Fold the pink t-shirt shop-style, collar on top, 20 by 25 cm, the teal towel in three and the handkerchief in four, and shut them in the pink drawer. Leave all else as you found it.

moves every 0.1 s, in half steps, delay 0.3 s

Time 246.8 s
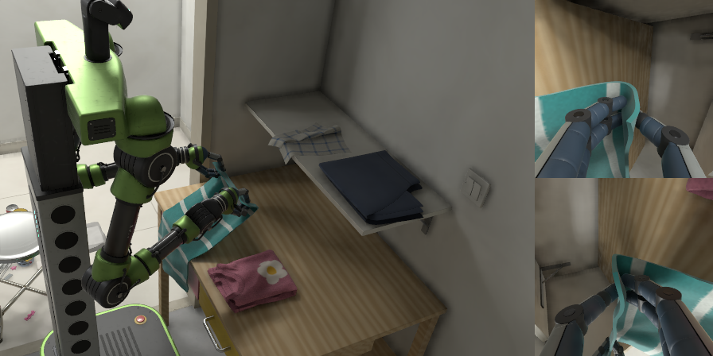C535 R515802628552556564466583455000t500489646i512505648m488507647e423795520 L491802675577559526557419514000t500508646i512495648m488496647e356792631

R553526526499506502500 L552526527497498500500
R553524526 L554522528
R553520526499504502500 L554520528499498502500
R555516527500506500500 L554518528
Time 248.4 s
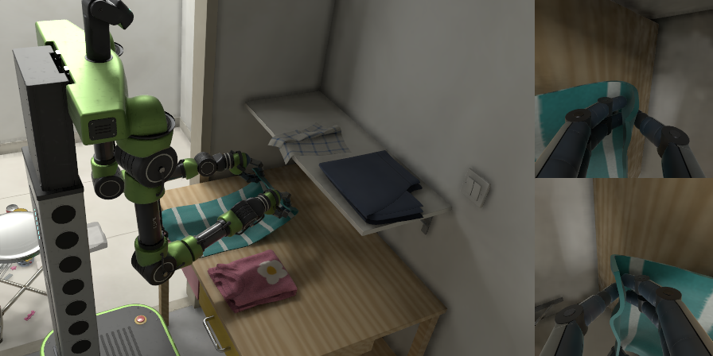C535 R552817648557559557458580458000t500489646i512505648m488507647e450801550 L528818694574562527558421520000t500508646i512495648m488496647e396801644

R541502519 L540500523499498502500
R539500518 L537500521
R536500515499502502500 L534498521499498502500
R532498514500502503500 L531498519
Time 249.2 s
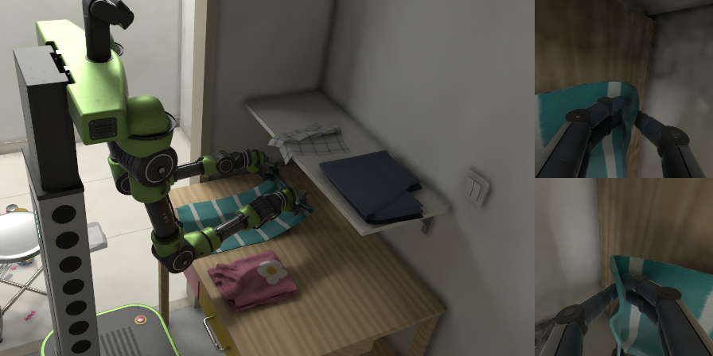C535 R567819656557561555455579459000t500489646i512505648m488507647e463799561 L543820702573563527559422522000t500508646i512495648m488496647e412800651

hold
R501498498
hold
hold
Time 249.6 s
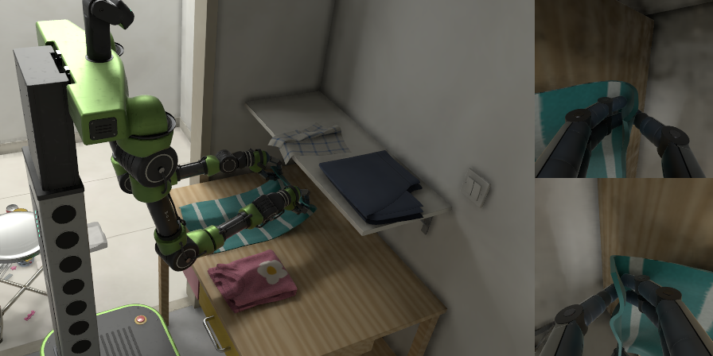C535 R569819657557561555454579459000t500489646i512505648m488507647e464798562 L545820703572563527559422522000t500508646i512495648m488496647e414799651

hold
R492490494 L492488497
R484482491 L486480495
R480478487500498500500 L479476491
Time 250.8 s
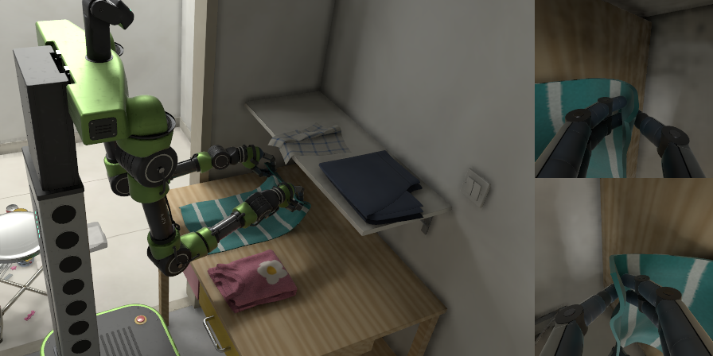C535 R562813653554562557455578457000t500489646i512505648m488507647e459800557 L538814699572564526560423521000t500508646i512495648m488496647e407800649

R455498476497494508500 L454498478498504509500
R454500475497494508500 L453498476497504510500
R452500474496496509500 L453500476497502510500
R451502472495496506500 L451502478497502510500
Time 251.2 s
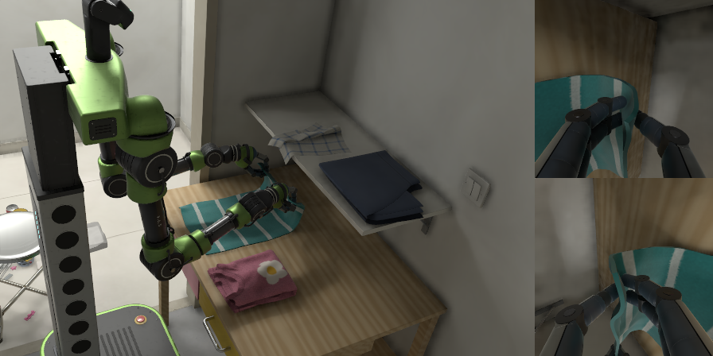C535 R555813649551565557453576455000t500489646i512505648m488507647e454801553 L531813695570567524564426521000t500508646i512495648m488496647e402801646

R451504472495496506500 L453504476497502508500
R452508474495496506500 L451508478497502508500
R453512476495496506500 L453512476497502508500
R453522476494496505500 L453520476497502508500
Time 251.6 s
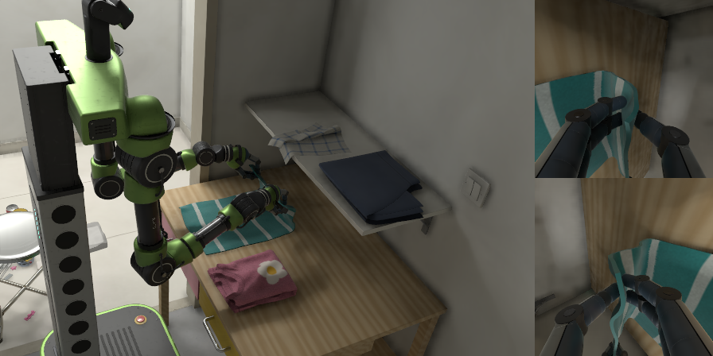C535 R546813645546568557451573452000t500489646i512505648m488507647e449801548 L522814691566572522568430521000t500508646i512495648m488496647e395801644

R455528476492496507500 L454526478496502509500
R458532476492496507500 L457532480494502508500
R461534478494498508500 L462532481494502508500
R466534482494498508500 L467536485496500509500
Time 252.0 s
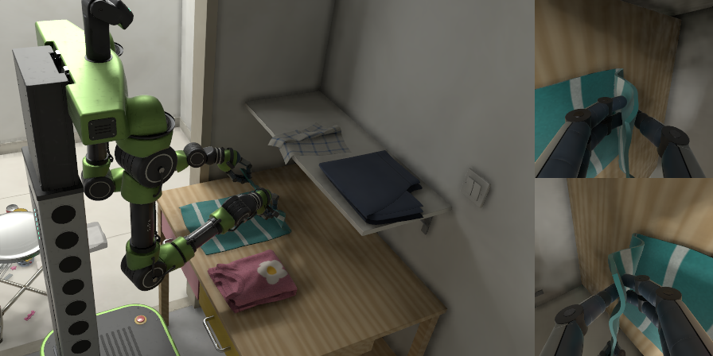C535 R538817640542572555450569448000t500490646i512505648m488507647e443801543 L513817686563575519572434522000t500508646i512495648m488496647e387801641

R471534485492498507500 L470534487496500509500
R474534488494498505500 L476534489496500509500
R478534489494498505500 L479534491497500508500
R481534488496498505500 L482532491497500508500
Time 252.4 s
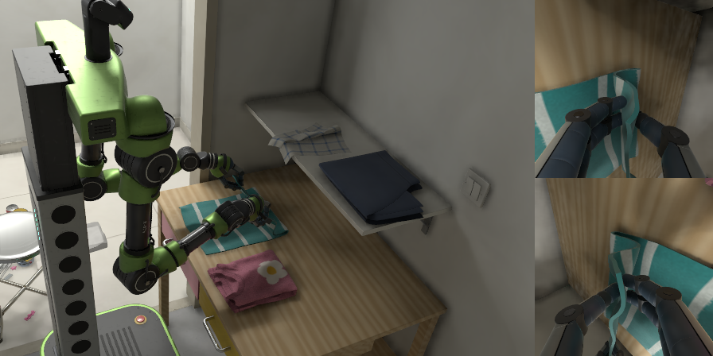C535 R531823637538576553447565445000t500490646i512505648m488507647e439801539 L507823683559579516575439523000t500507646i512495648m488496647e381800638

R484532491496498505500 L483532492497500508500
R488530493496500505500 L486528495498502506500
R489528494496500505500 L491526496498502506500
R494518495 L494518498499500504500
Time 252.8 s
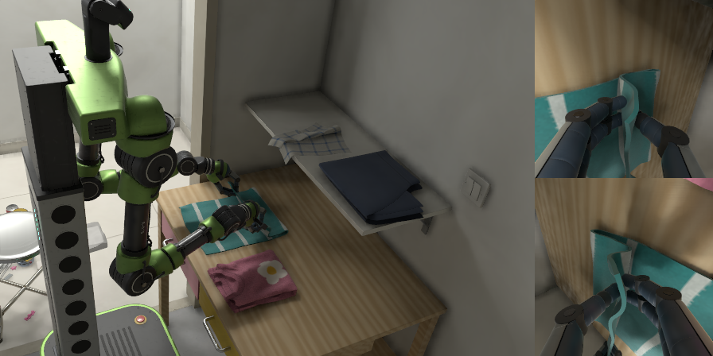C535 R527830635535579551446561442000t500490646i512505648m488507647e437800537 L503830681555582514578443525000t500507646i512495648m488496647e378800637

hold
hold
R498500499
hold
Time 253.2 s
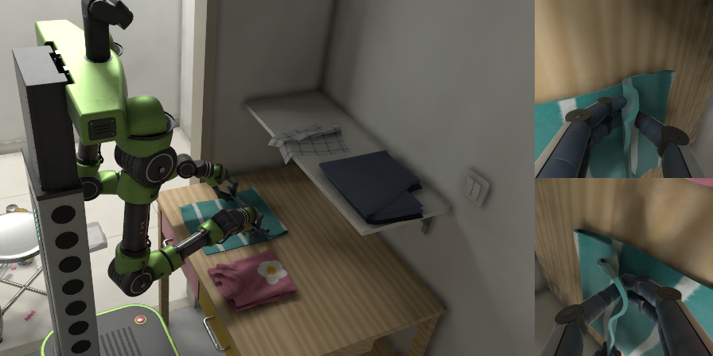C535 R526834634533581549445559441000t500490646i512505648m488507647e436800536 L502834680553584513580446525000t500507646i512495648m488496647e378799637

Lt500474485
R495498496t500520489i500484491m500484492 L494498498t500480490i500516492m500513493
R492500494t500509496i500496496m500495497 L491498496t500492496i500505496m500504497
R489500492t500499499i500505498m500503499 L486498495t500504499i500495499m500494500
R489498492t500499500i500505499m500503499 L486498495t500502500i500497499m500496500
R490498493498500499500t500494500i500509499m500507499 L488498496t500509500i500492499m500490500
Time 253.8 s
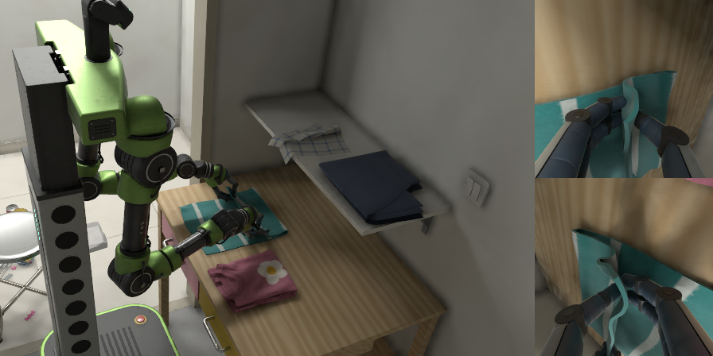C535 R525834634532581549445559441000t500490646i512505648m488507647e436800536 L501834680552584513580446525000t500508646i512495648m488496647e378799637

R490498493497498500500 L488498496499500502500t500506500i500495500m500494500
R490498493t500493500i500507500m500507500 L489498494t500508500i500492500m500492500
R490496493t500496500 L489498494499502504500t500503500i500496500m500497500
R490496493498500503500t500495500i500505500m500505500 L489496494t500505500i500494500m500494500
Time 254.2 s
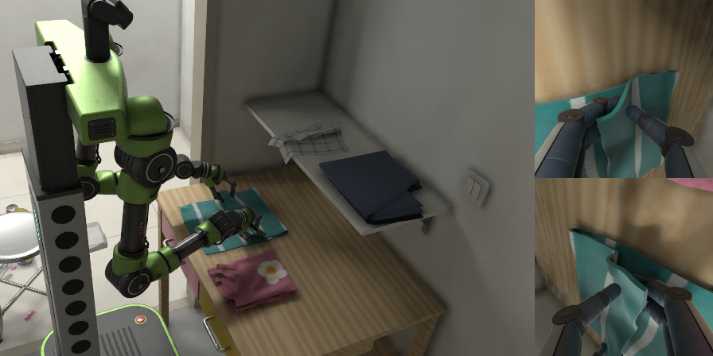C535 R524834633533581549445558440009t500487645i512512646m488512646e434800534 L499834679552584513580446525007t500513646i512489646m488488647e376799636

R490496493t500496500i500504500m500505500 L488494496m500496500
R489494492498498503500t500495500i500504500m500505500 L486494495498500503500t500505500i500494500m500494500
R487494490496496502500t500496500i500504500m500504500 L485494493499500504500i500496500m500497500
R484494488495496504500t500497500m500503500 L480494493500502507500t500504500i500496500m500496500
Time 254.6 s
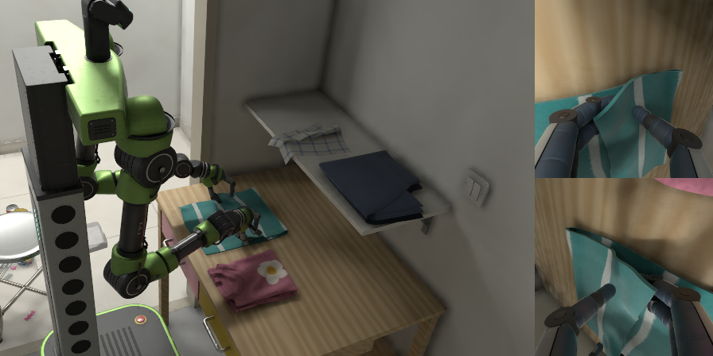C535 R522834631531582548444557439021t500480645i512519646m488518646e433800533 L497834679551585512582448524020t500519646i512482647m488482647e375799636

R480492487492496504500t500497500i500504500m500504500 L477492490501504508500t500504500i500497500m500497500
R475492483491494506500 L471492488500504510500i500497500m500497500
R473492482489494504500t500498500 L471492485499504512500
R480494487 L478494489
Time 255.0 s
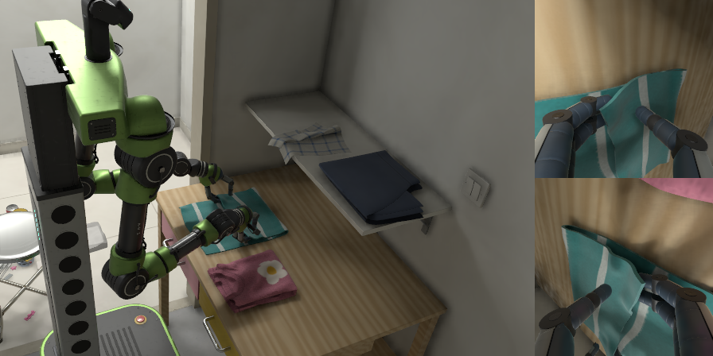C535 R520833630529584546445554437030t500476646i512523646m488523646e432799533 L494833677548587512584451524029t500524646i512477647m488478647e373798635

R489496494496498502500 L489496494m500499500
hold
hold
hold
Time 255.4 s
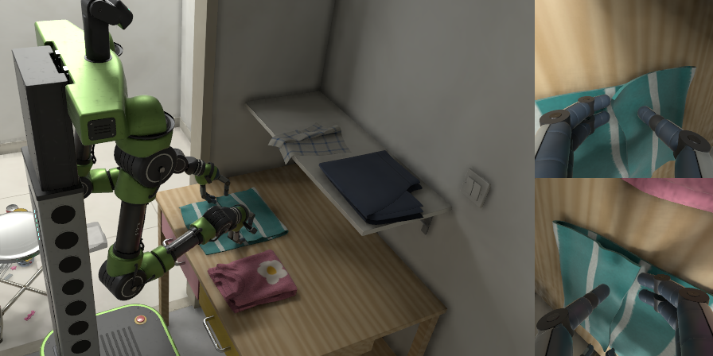C535 R516832627526587542445549432035t500474646i512525646m488526646e431799531 L490832675543590510587456523034t500526646i512475647m488475647e371798634

hold
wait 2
R499500502 L497500500
hold
hold
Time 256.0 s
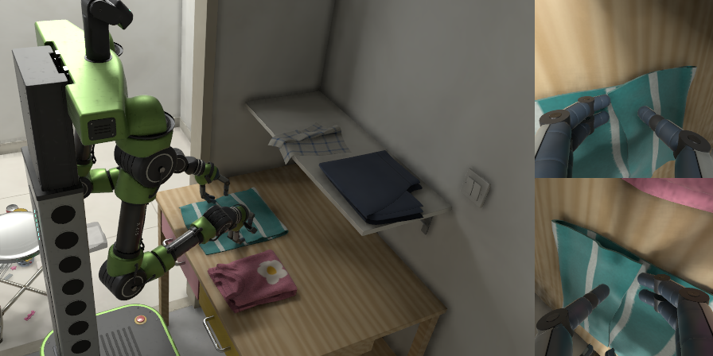C535 R516832627525587542445549432035t500474646i512525646m488526646e431799531 L490832675543590510587456523034t500526646i512475647m488475647e371798634

hold
R488496493496498502500t500499500i500501500 L489496494501502506500t500501500i500499500m500499500
R478494486492494504500 L477494490500504510500
R471492483488492506500 L469492484499506512500
R468492483486492505500m500501500 L468492483499506512500t500501500i500499500
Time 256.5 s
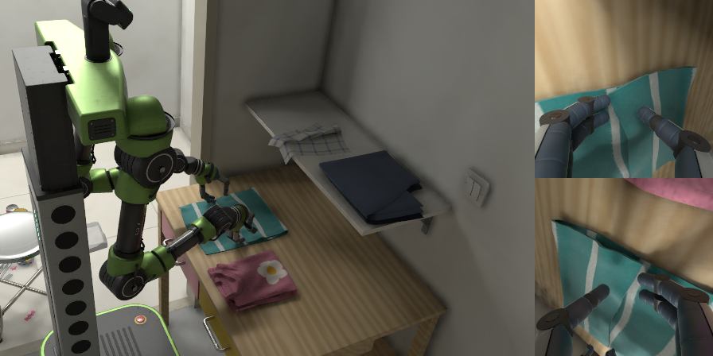C535 R515832627525587542445548432035t500473646i512525646m488526646e431799531 L490832675543590510587456523034t500526646i512475647m488475647e371798634

R466494482485492506500 L468494483497506513500
R463494482485492506500 L466494482497506513500
R463494482487492507500 L467494480498506516500
R463492482487490507500 L469492479499508514500
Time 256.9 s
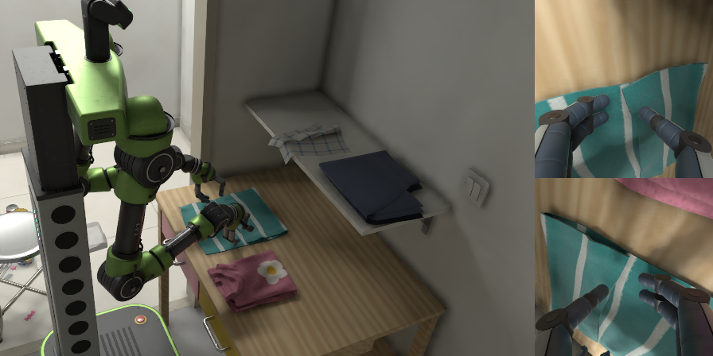C535 R510831624520591536447542426036t500473646i512526646m488526646e430798530 L484831673537593508591462520036t500527646i512474647m488474647e369797633

R463494482485490506500 L469494479499508514500
R464494485485490506500 L470494480497508513500
R467496487485492506500 L472496481496508515500
R470496490485492506500 L475496483496508515500
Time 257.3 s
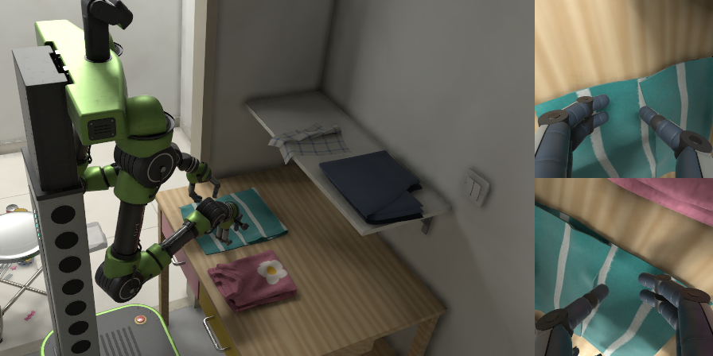C535 R504830621515594529450533420037t500473646i512526646m488526646e429798528 L478830669528596506594471516037t500528646i512474647m488474647e367796633

R473498489484492508500 L477498485499508514500
R473498489484492508500 L478498486499508514500
R474500491485492506500 L478500486499508514500
R475502493485494506500 L480502487498508516500
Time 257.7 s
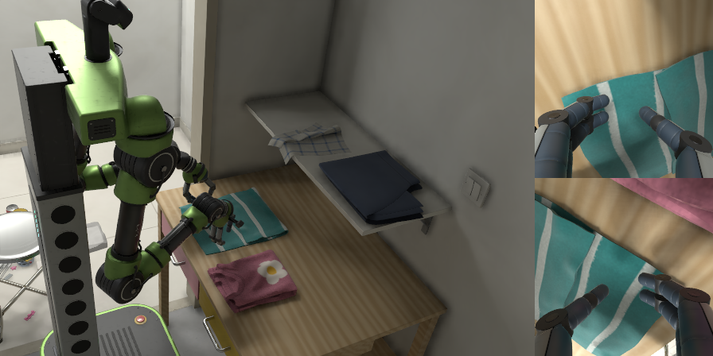C535 R498830618510597521453523414037t500473646i512526646m488526646e430798527 L473829666520598503597480512037t500528646i512474647m488474647e366796633

R478504493484496508500 L480506487498508516500
R476504495484496508500 L483506487498508516500
R478506496484496508500 L484508488498510516500
R481506495484496505500 L487506490499508514500
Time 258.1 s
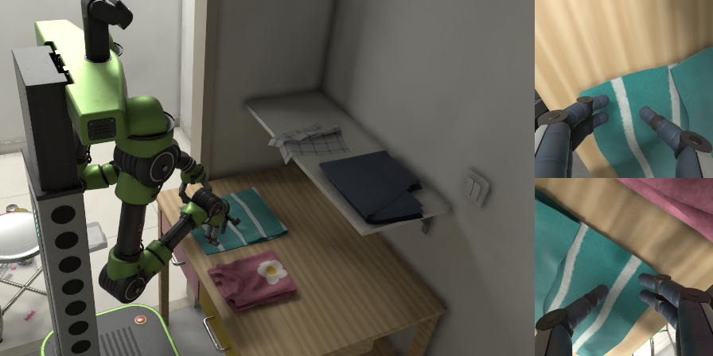C535 R493830616505599512457513411037t500473646i512526646m488526646e432798527 L469830663511599502599489507037t500528646i512474647m488474647e366796634

R487504497489498504500 L490504493497506510500
L495502496499502504500
hold
R498500499
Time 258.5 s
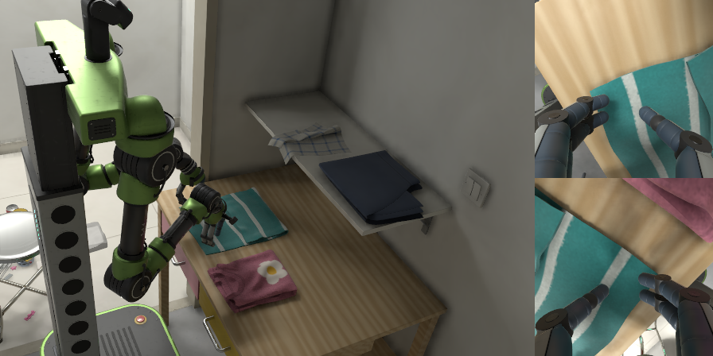C535 R489831615501600501458502409037t500473646i512526646m488526646e435799530 L466831661502600501600498502037t500528646i512474647m488474647e368797635

hold
hold
R498504499 L498504499
R498510499 L497510498
R497514498 L494514498
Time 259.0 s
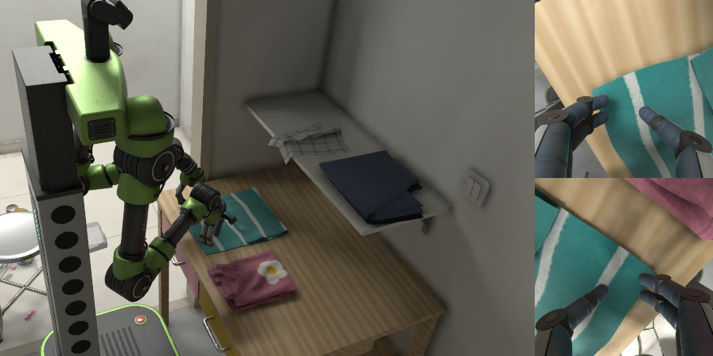C535 R489831615500600500458500409037t500473646i512526646m488526646e436799530 L466831661500600500600500501037t500528646i512474647m488474647e369797635

R495516496 L494516498
R495518496 L493518500
R496520495 L493520500
R498518496 L494518498
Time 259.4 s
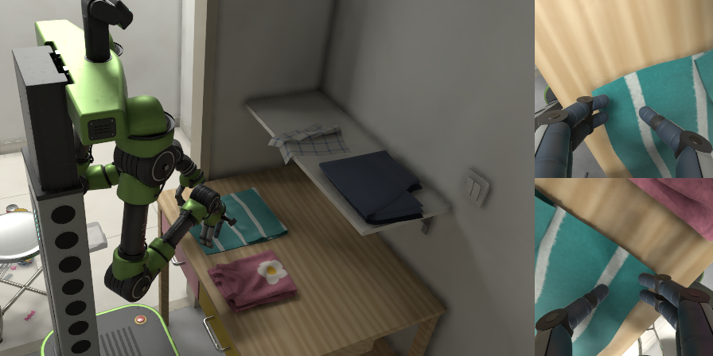C535 R489833615500600500458500409037t500473646i512526646m488526646e435799530 L465833661500600500600500501037t500528646i512474647m488474647e368797635

R497514498 L496514499
hold
hold
Lm500499500
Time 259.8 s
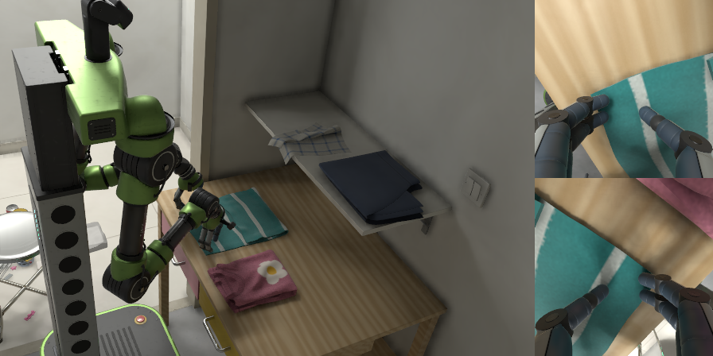C535 R488837614500600500458500409037t500473646i512526646m488526646e434799528 L464837661500600500600500501037t500528646i512474647m488474647e366796634

Ri500501501
R500502500
Lt500499500m500501500
Rt500504499i500498500m500498500 L500504500t500495499i500503500m500503500
R500502503t500508498i500495499m500494499 L501504498t500491498i500506499m500506499
R502502504t500514496i500490498m500490498 L504502498t500486496i500511498m500510498
R502502507t500519494i500485496m500485496 L506502499t500483494i500514496m500514496
R502502507t500517494i500485496m500486496 L506502499t500486495i500513496m500512496
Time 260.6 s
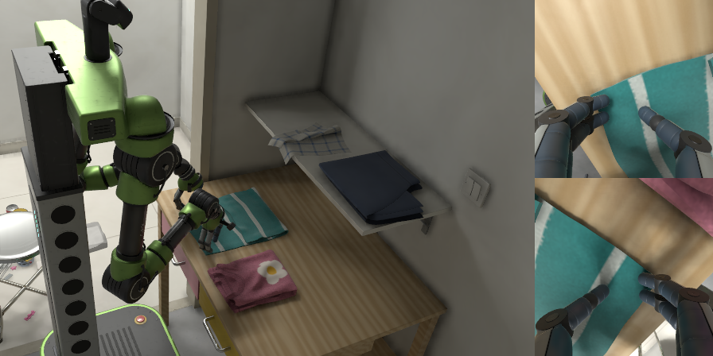C535 R488837614500600500458500409035t500474645i512526647m488526646e434799528 L465837661501600500600499501034t500526645i512475647m488475646e366796634

Ri500489497m500489497 L506500499t500492498i500508498m500509498
R502500504t500504500m500495500 L506500499t500498501m500504500
R502500504t500499502i500499501m500499501 Li500501501m500502501
R502500504t500498503i500501502m500501502 L503500500t500500501
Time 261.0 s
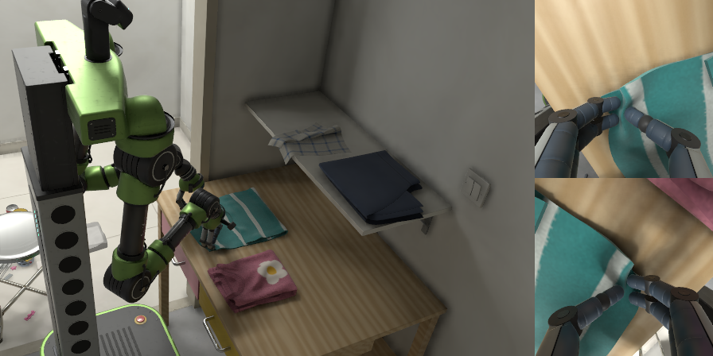C535 R488838616500600500458500409000t500493639i512511643m488511643e435799529 L465838661500600500600500501003t500508640i512489643m488488643e367796635

R502500504 L506500499t500499500i500502500m500502500
R502500504i500500501 L506500499t500498500m500503500
R502500504t500501500i500498500m500498500 L506500499t500496499i500504499m500504499
R502500504t500503499i500496499m500497499 L506500499t500491496i500507498m500508497
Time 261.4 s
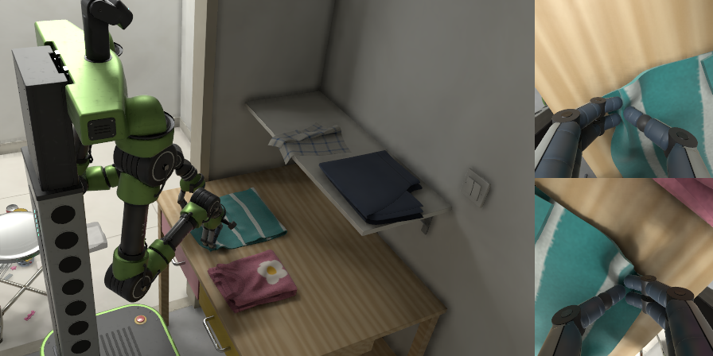C535 R489838617500600500458500409000t500493641i512509644m488509644e435799530 L466838661500600500600500501002t500509642i512490644m488490644e367797635

R501500506t500505498i500495499m500495499 L506500499t500489495i500510497m500510496
R501500506t500509496i500492497m500492497 L506500499t500486493i500512496m500513495
R501500506t500511495i500491497m500491497 Lt500485493i500512495
R502500504t500513494i500489496m500490496 L506500499i500512495m500514495
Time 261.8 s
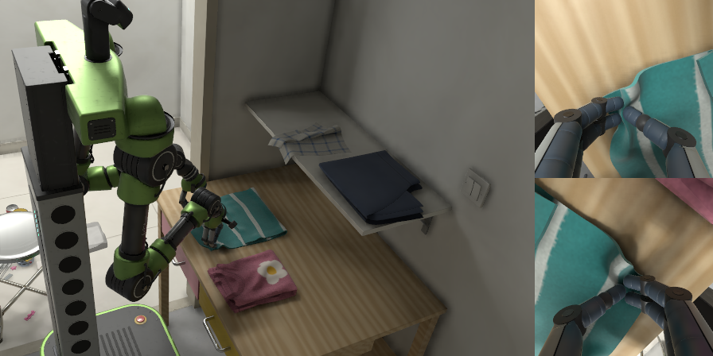C535 R489838617500600500458500409000t500494641i512507644m488507644e436799530 L468838661500600500600500501000t500508642i512491644m488490644e368797636

R502500504t500512494m500490496 Lt500484492m500514494
Rt500512494i500489495m500489496 Li500512495
Rm500489495
R500500500t500512494i500489495m500489495
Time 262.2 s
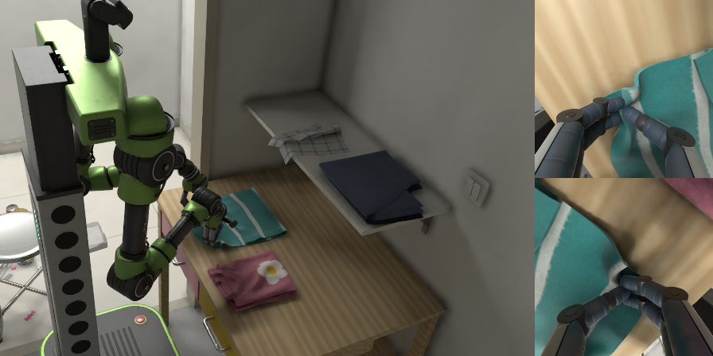C535 R490838618500600500458500409000t500499640i512504643m488504643e437800531 L469838661500600500600500501000t500507642i512493644m488491645e369797636

Rt500512493i500488495 Li500513494
Rm500489495
Rt500513493m500488495
Ri500488494
Rm500488494
hold
Rt500514492m500488494
hold
Rt500513492
R498496499t500508496i500492496m500493496
R498492499t500496501i500502500m500502500
R497490498t500486504i500511502m500511502
R498490496t500488504i500509502m500509502
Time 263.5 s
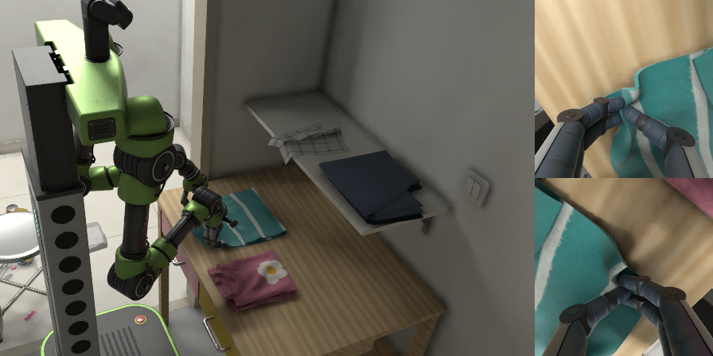C535 R490838619500600500458500409000t500499641i512503644m488503644e437800532 L469838661500600500600500501000t500507642i512493644m488491645e370797636

R498492496t500485503i500512502m500512502
R498494496t500493501i500506501m500506501
R497494498t500492501i500508501m500508501
R498494496497500500500t500496500i500504500m500505500
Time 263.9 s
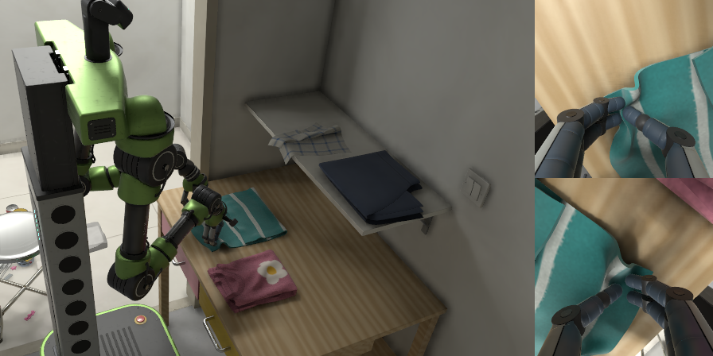C535 R490836618500600500458500409007t500488645i512512646m488512646e437800531 L469838661500600500600500501000t500507642i512493644m488491645e370798636

R498494496t500493500i500507500m500507500
Rt500496500i500504500m500504500
R498496496499500502500t500494500i500506500m500506500
R498496496
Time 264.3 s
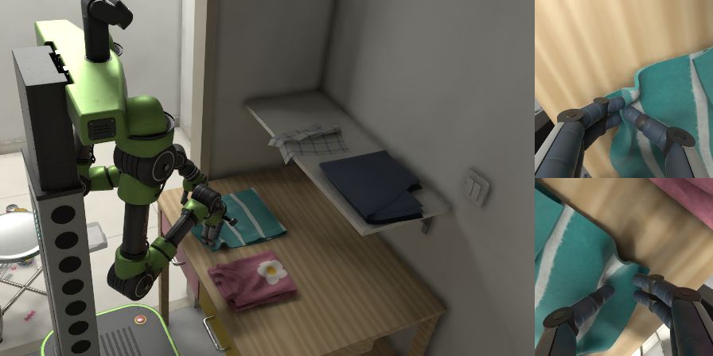C535 R489835618500600500458499409023t500479645i512519647m488520647e437800531 L469838661500600500600500501000t500507642i512493644m488491645e370798636

R498496496496500502500t500494500i500506500m500506500
R500496497t500496500i500504500m500504500
R500498497t500494500i500506500m500506500
R498498496497500500500t500496500m500504500
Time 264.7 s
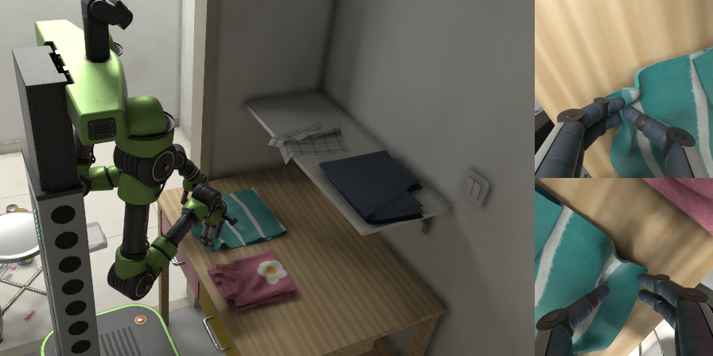C535 R489834617499600499458498409035t500473645i512525647m488526647e437800532 L469838661500600500600500501000t500508642i512493644m488491645e370798636

hold
hold
hold
R500504500
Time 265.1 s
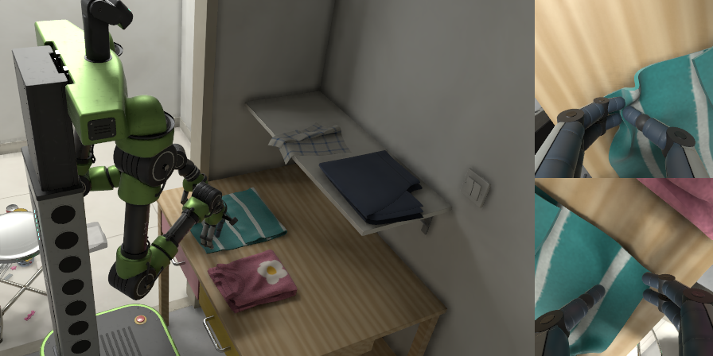C535 R489834616499600497458496409047t500467645i512531647m488531647e437800532 L469838661500600500600500501000t500508642i512493644m488491645e370798636

R500508500
R500512500
R498514499
R498514499
R498514499
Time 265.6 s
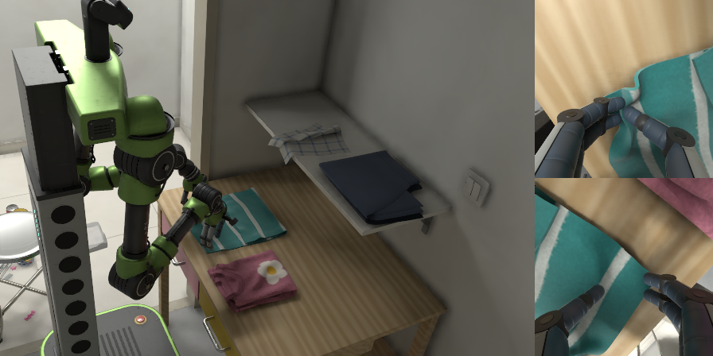C535 R489835616499600496458496409048t500467645i512532647m488532647e437800532 L469838661500600500600500501000t500508642i512493644m488491645e370798636

hold
hold
hold
Rt500502500i500498500m500498500
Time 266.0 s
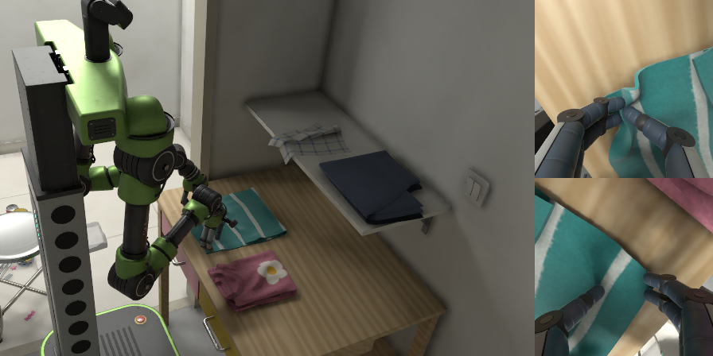C535 R489837617499600497458496409048t500467645i512532647m488532647e437800532 L469838661500600500600500501000t500508642i512493644m488491645e370797636

R500504500t500508499i500493499m500493499
R502504501t500517496i500487497m500487497
R500504503t500525492i500480495m500480495
R500504503t500521492i500482495m500483495
Rt500513496i500488497m500488497
R500500503t500503501i500495500m500495500
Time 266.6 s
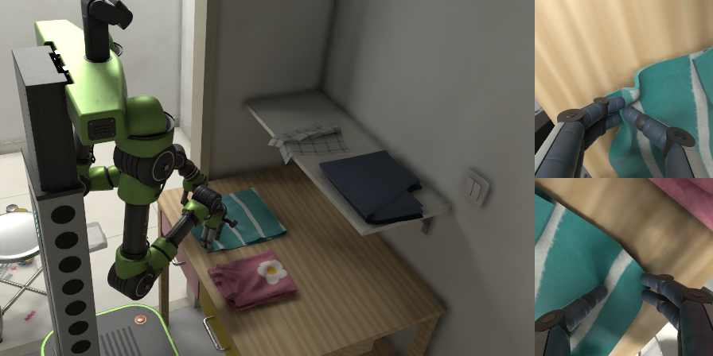C535 R489837617499600497458497409035t500474644i512526646m488526646e437800532 L469838661500600500600500501000t500508642i512493644m488491645e370798636

R500500503t500498504i500500502m500499502
R500500503t500496504i500501502m500501502
R500500503i500501502
R502500504t500497502m500501501
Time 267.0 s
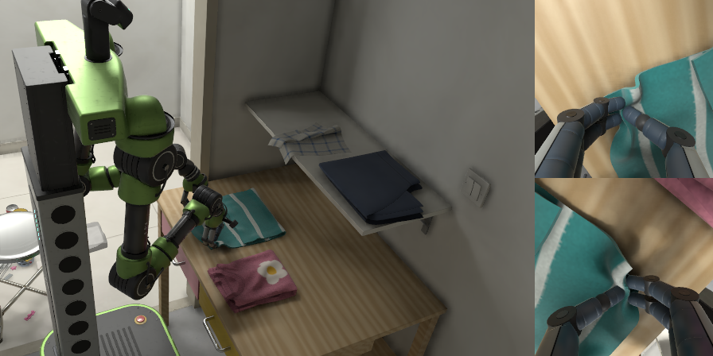C535 R489838617499600496458496409002t500492639i512511642m488512642e438800533 L469838661500600500600500501000t500508642i512493644m488491645e370798636

Rm500500501
R502502504t500501500i500498500m500498500
Rt500503499i500496499m500495499
R500502503t500509496i500492497m500491497
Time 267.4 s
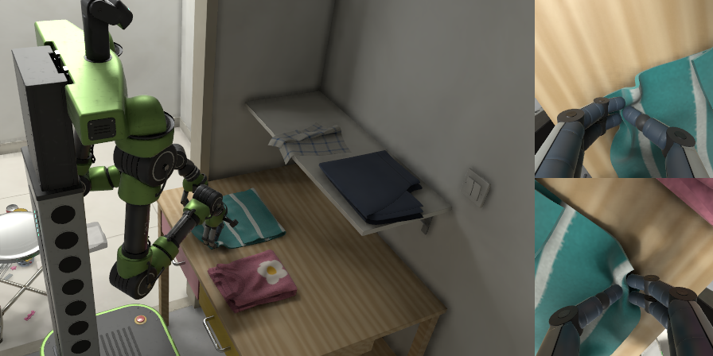C535 R490838618499600496458496409006t500490642i512513645m488513644e438800533 L469838661500600500600500501000t500508642i512493644m488491645e370797636

R500502503t500511495i500490496m500489496
R500502503t500514493i500488495m500488495
R500502503t500515493i500487495m500488495
R500502503m500488495
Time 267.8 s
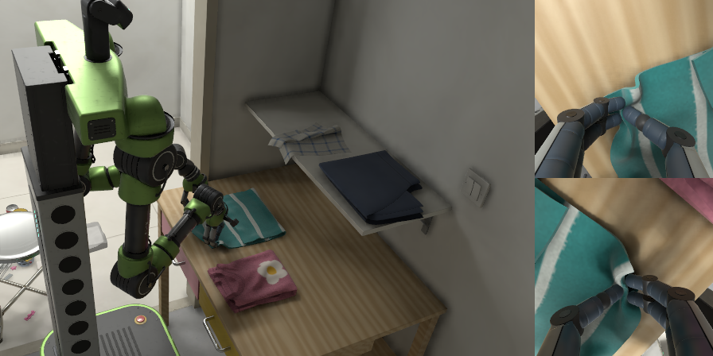C535 R490838619499600496459496409002t500491642i512510644m488510644e438800534 L469838661500600500600500501000t500508642i512493644m488491645e370798636

R502502504
Ri500487495m500487495
hold
hold
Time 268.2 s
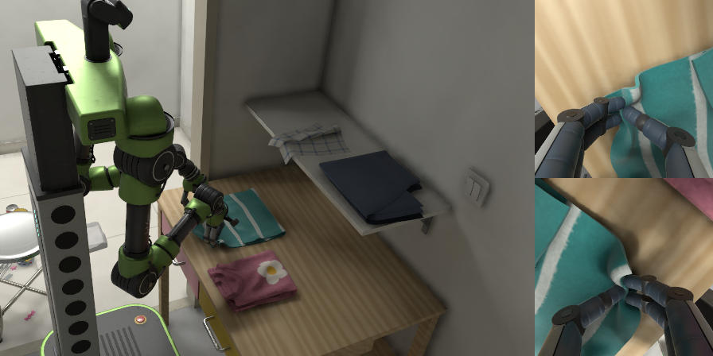C535 R490838619499600496458496409000t500493642i512509644m488509644e439800534 L469838661500600500600500501000t500508642i512493644m488491645e370797636

Rt500515492
Ri500486494
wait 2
R502490501 L504490501499500502500
R506478502502500501500 L506478502
R511468506 L511468506499500502500
R512464507 L512464507
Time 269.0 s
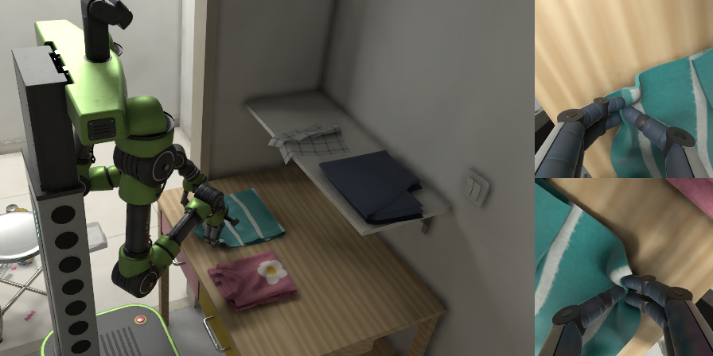C535 R490838620499600496459496409000t500493642i512509644m488508644e439800535 L469838661500600500600500501000t500508642i512493644m488491645e370797636

R517460508 L517460508500500503500
R520458510t500516492 L520458510499500504500
R526458512500502503500 L527458513
R531460516 L531460516498500503500
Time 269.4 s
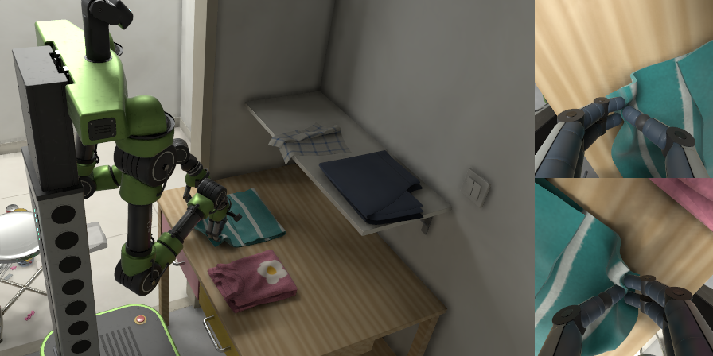C535 R492832621498600497459496409000t500493642i512509644m488507644e440801537 L471832662499600499600501501000t500507642i512493644m488491645e373799637

R537460518m500488494 L535462519
R540462520 L539462522498500503500
R544466521m500487494 L545466524m500515493
R549472525502502501500 L549472525499500504500
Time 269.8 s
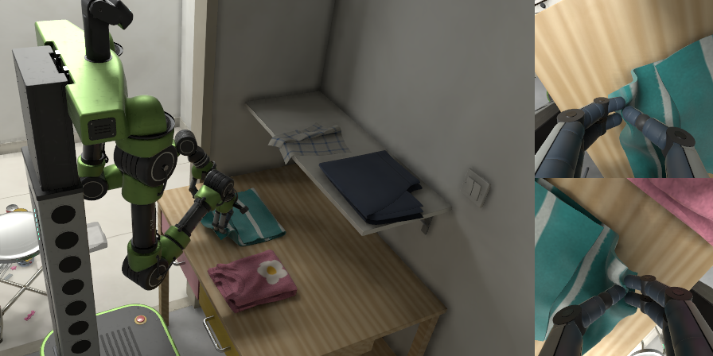C535 R498825623497600497458496409000t500493642i512509644m488507644e444801543 L476825664497600498600503501000t500507642i512493644m488491645e382800640

R552476527 L552478527499500504500
R552482527 L554484528
R555490527499500502500 L555490530498500503500
R555498527498502503500 L554496528
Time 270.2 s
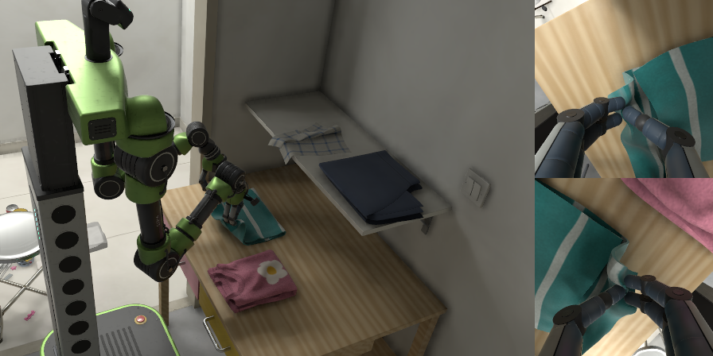C535 R506819628496600498457496410000t500493642i512509644m488507644e451801552 L484819669495600497600505501000t500507642i512493644m488491645e395801644

R552504527498502503500 L552504527498500503500
R551510526499502504500 L551512526
R547516524499502504500 L549518525499500504500
R544522521 L545522524
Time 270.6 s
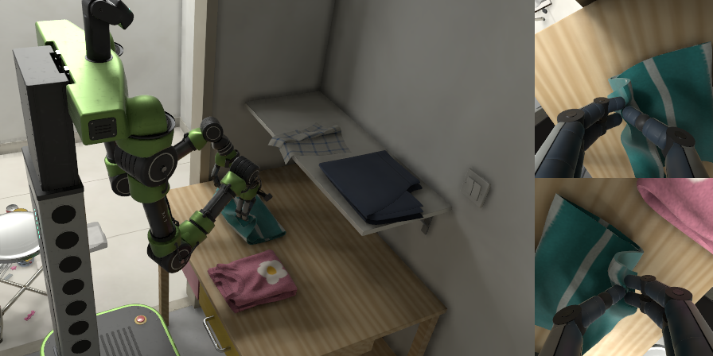C535 R516818633494600497457494410000t500493642i512509644m488507644e459799560 L495818675493600496600507501000t500507642i512493644m488491645e408800649

R540526520499502502500 L540526520498500503500
R535530517499502502500 L534530518499500502500
R529532515498502503500 L529532515499500502500
R526534512 L526534512499500502500
